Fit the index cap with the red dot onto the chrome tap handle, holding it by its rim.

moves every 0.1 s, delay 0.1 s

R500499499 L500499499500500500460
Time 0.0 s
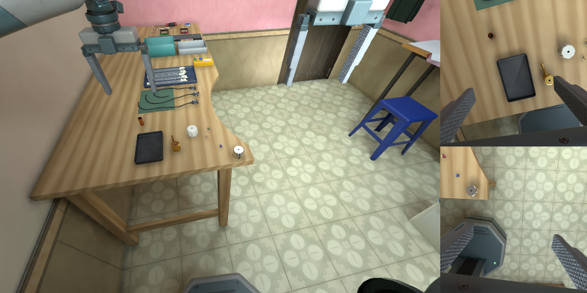C548 R559558356500600500600500509128e628505308 L431581383500600500600500509128e381526315

L507502499500500500460
L517506500500500500460
L532513501500500500460
L545518502500500500460
L554523502500500500460
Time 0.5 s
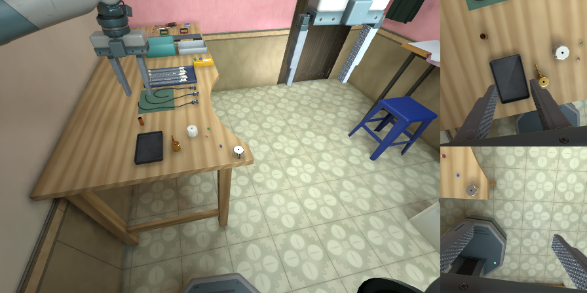C548 R559558356500600500600500509128e628505308 L441585384500600500600500510043e386528319

L556524502501500500460e536510522
L556526502501500500486e538510521
L555527502e539512520
L555529502e540515519
L553531502
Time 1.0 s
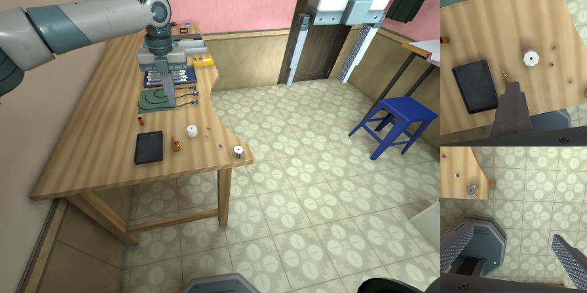C548 R559558356500600500600500509128e627505308 L463595385499600500600501510000e399531326

L551534502
L548537502
L542539502
L533538500
L522533500e521520506
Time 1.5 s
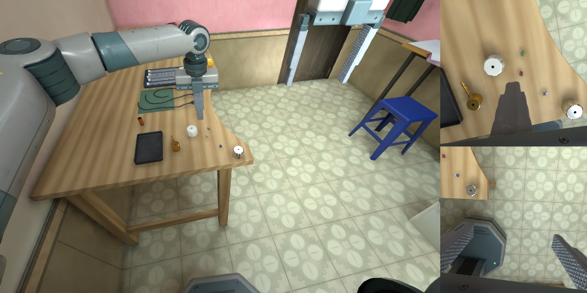C548 R559558356500600500600500509128e627505308 L484612386499600500600501510000e416540333

L511527499e512514503
L504517500
L501509499
hold
hold
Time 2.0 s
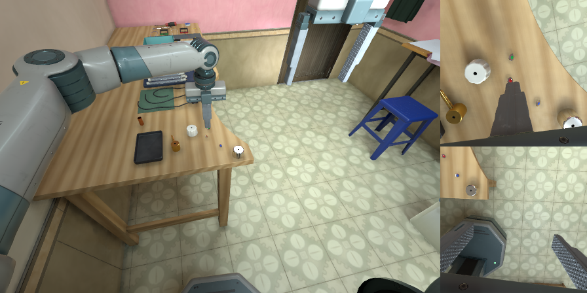C548 R559558356500600500600500509128e627504308 L489621386500600500600500510000e422545334

hold
hold
hold
L499498499
L498497498
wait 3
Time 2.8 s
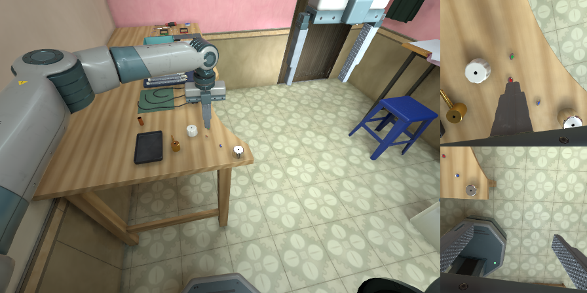C548 R559558356500600500600500509128e627504308 L489621386500600500600500510000e421545334

L499501499
L499509500
L499519500
L499524500
L499524499
L498518499
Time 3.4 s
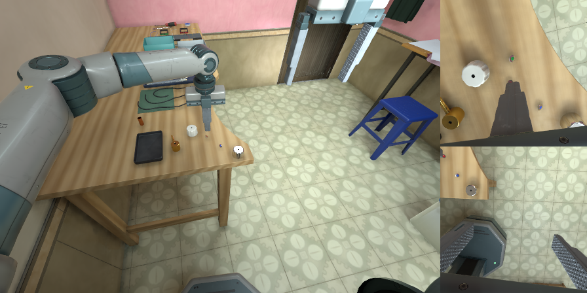C548 R559558356500600500600500509128e627504308 L489626386500600500600500510000e422549334

L497513498
L495508497
L493506495
L491504495
L491503495
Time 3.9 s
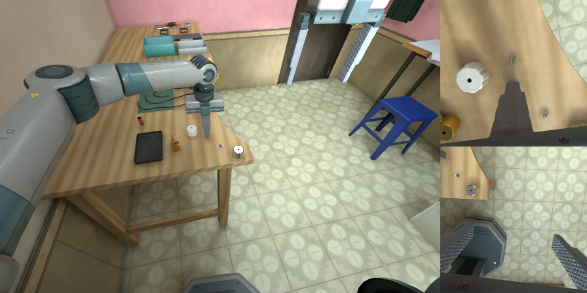C548 R559558356500600500600500509128e627504308 L487633385500600500600500510000e419553334

L494503497
L497503498
L499502499
L499502499
hold
hold
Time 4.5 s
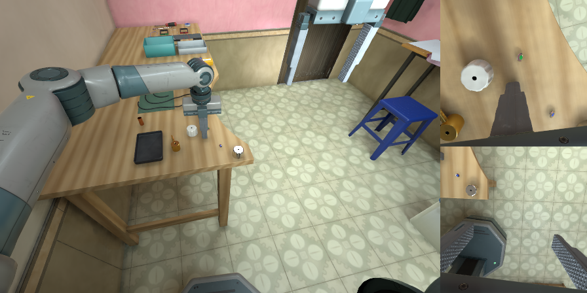C548 R559558356500600500600500509128e627504308 L485634385500600500600500510000e418553334

L499498499
L499494500501500500500
L500492502507500501500
L502492505514500501500e493488499
L502495505519500502500
L501498504520500502522
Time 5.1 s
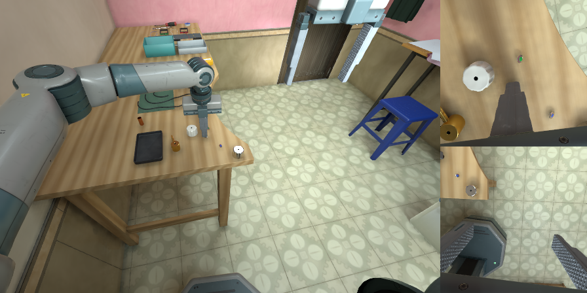C548 R559558356500600500600500509128e627504307 L485632386499600508600500510000e416551333

L500499502514500501500
hold
hold
hold
hold
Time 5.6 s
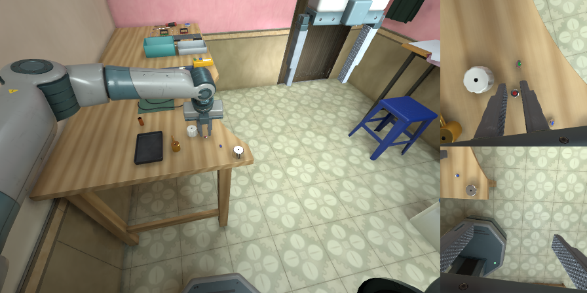C548 R559558356500600500600500509128e627505308 L486632387497597526600500510022e413549332

L499502499500500500497
L499505500500500500496
L499505500
L500503500
hold
hold
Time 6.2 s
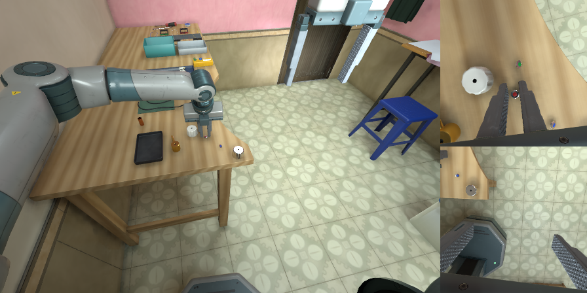C548 R559558356500600500600500509128e627505308 L486634387497597526600500510018e413550333

hold
L499499499500500500497
L499499499500500500496
L499499499500500500497
hold
hold
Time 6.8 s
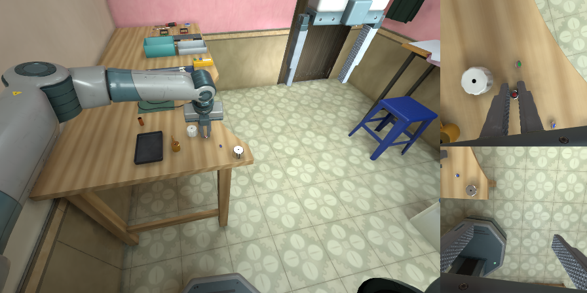C548 R559558356500600500600500509128e627505308 L486634388497597525600500510013e413550333

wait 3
L499489498500500500493
L501478497500500500493
L508465493501500500493
L517461487e509477501
L530466478e519478503
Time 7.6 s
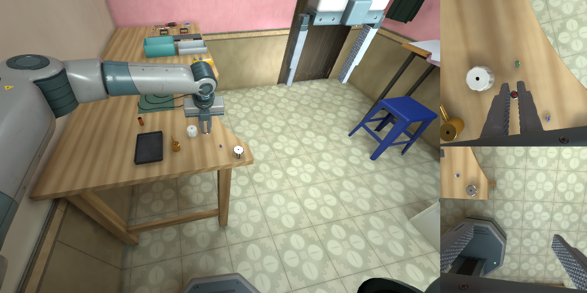C548 R559558356500600500600500509128e628505308 L489624386497596526600500510012e414545332

L540476471e529484505
L547488465e534494506
L549495464e538498506
L545500467e537501505
L539502471e531502503
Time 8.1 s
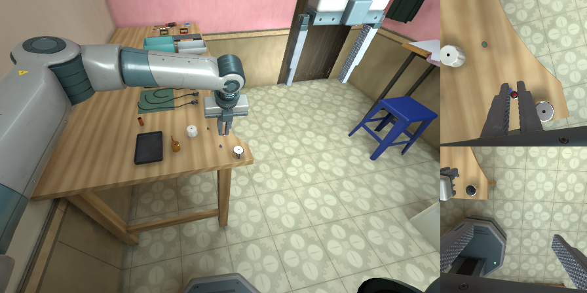C548 R559558356500600500600500509128e627505308 L506619373497596526600501510012e425540334

L530503477e524502502
L521503483499501499500
L511502491
hold
hold
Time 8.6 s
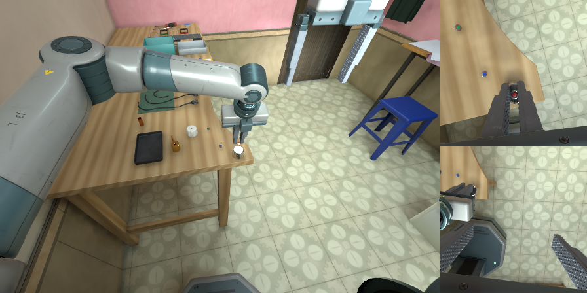C548 R559558356500600500600500509128e627505308 L517620365498597525600500509012e436540335

hold
L500505498
L500512496
L500514496
L499512497
L499508499
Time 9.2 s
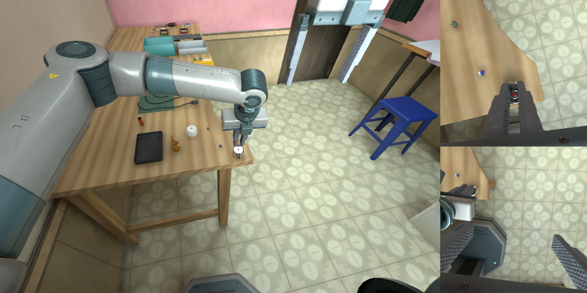C548 R559558356500600500600500509128e627505308 L517624365498597525600500509012e436543335

L499507499
L499507499
L499508499
L499509499
L499511500
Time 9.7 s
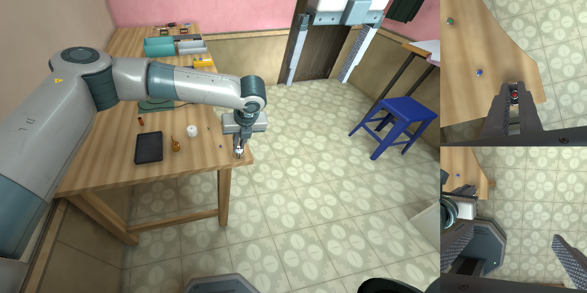C548 R559558356500600500600500509128e627505308 L517627365498597526600500509012e436545336

L499510500
hold
hold
L499504499
L499500499
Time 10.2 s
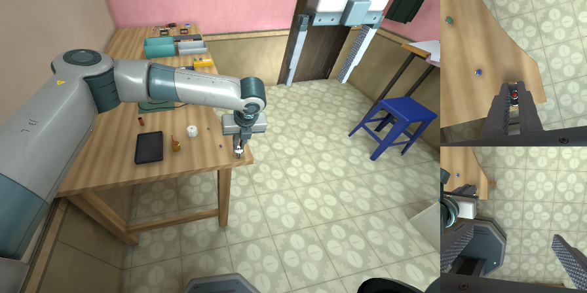C548 R559558357500600500600500509128e627505309 L517628365498597525600500509012e436546336

R499499499 L499497499
L499495499
hold
L499495498
hold
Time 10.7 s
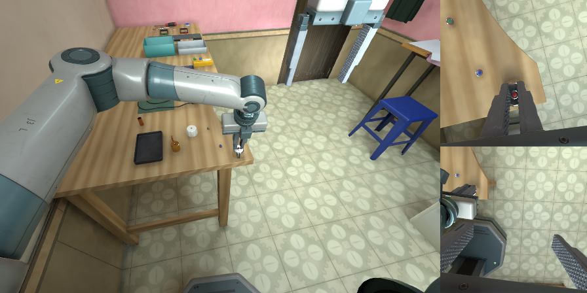C548 R559558356500600500600500509128e627505308 L517626365498597525600500509012e436545336

hold
hold
L499502499
L499504499
hold
L499500499501500500510
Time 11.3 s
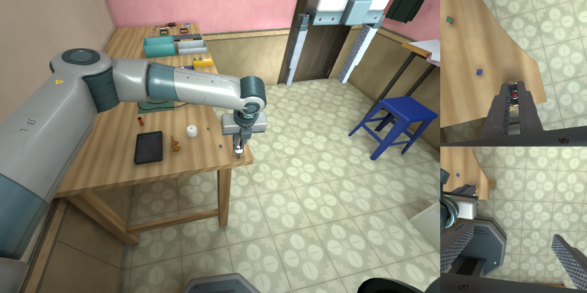C548 R559558356500600500600500509128e627505308 L517627365498597525600500509012e436546336

L499499499501500500507
hold
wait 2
L499497500
L499494501
L499493501
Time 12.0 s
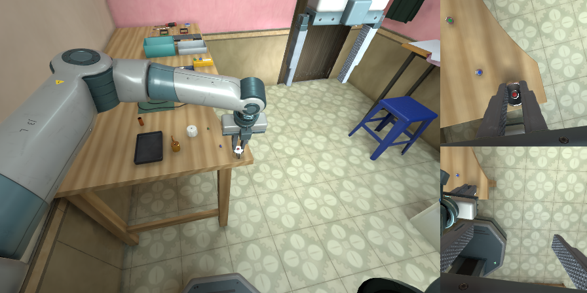C548 R559558356500600500600500509128e627505308 L517627365498597526600500509019e436546336

hold
hold
hold
L500499499500500500480
hold
hold
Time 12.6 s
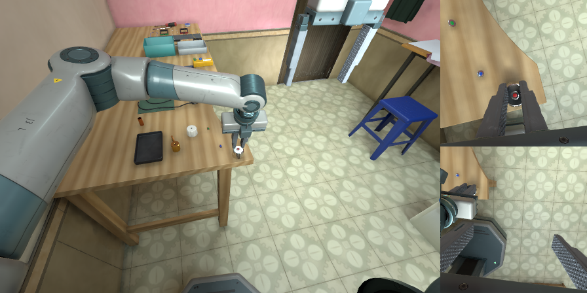C548 R559558356500600500600500509128e627505308 L517626365498597526600500509019e436545336

L499499499
L499500499
L499503499
L499506499
L499509500e501503500
L499508500e501502500
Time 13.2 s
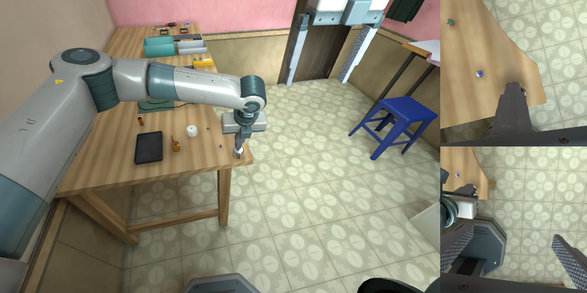C548 R559558356500600500600500509128e627505308 L517627365498597526600500509000e436545336

Le501503500
hold
hold
L499501499
L499495499
